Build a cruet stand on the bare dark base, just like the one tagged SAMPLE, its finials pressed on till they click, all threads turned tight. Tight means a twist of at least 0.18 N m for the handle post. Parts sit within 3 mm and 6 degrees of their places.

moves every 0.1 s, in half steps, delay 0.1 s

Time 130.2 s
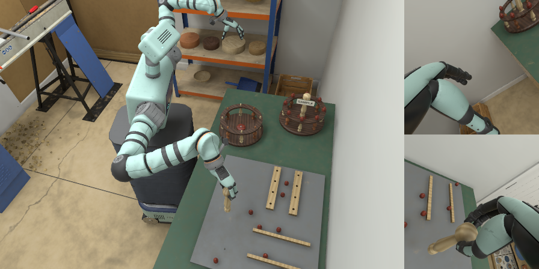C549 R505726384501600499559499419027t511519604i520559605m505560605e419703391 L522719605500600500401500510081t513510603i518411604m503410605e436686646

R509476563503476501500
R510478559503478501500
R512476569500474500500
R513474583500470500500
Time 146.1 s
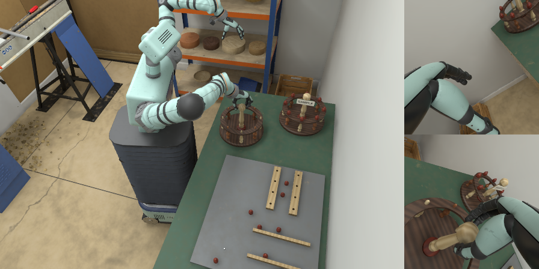C549 R526744499499600498586501550038t513514604i520565606m505564605e476677423 L522719606500600500401500510081t513510603i518411604m503410605e436686645

R498498496502394499500
R499498498503394501500t500505500i500494500m500496500
R500498500501390502500
R498496501503408501500m500496500
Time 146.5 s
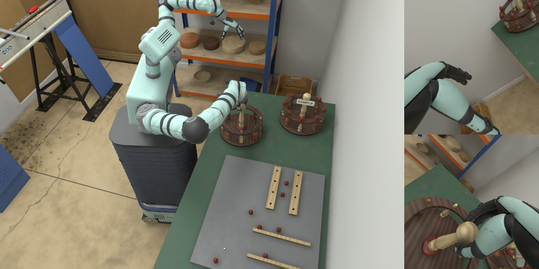C549 R526744499501600498523502597031t513517605i520561606m505562605e481694416 L522719606500600500401500510081t513510603i518411604m503410605e436686646

R498496501505452502500m501500500
R497498499503508501500t500507498i499496498m500498499
R496498500498564501500t500514496i499493498m500495498e471452493
R496496500498598501500t501516496i499492498m500494498
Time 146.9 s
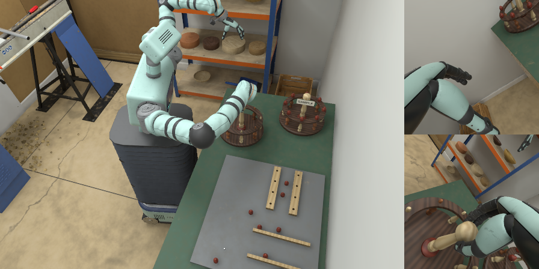C549 R526744499500600499525501597028t512519604i520559605m505561604e481693416 L523719606500600500401500510081t513510603i518411604m503410605e435686645

R496496500502606499500i499492498m500493498
R498494501501606497500
R498494501499608498500i498491498
R498494501501612497500t504514496
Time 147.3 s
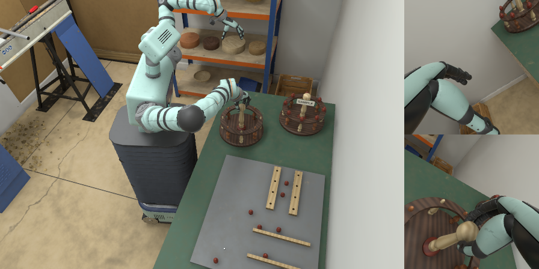C549 R526744499499600499587502550027t511520604i521559605m505560604e475675424 L522719606500600500401500510081t513510603i518411604m503410605e436686646

R498494501501612497500
R497494499499610498500e498432624
R497494499497612499500
R497494499497612499500e504468627
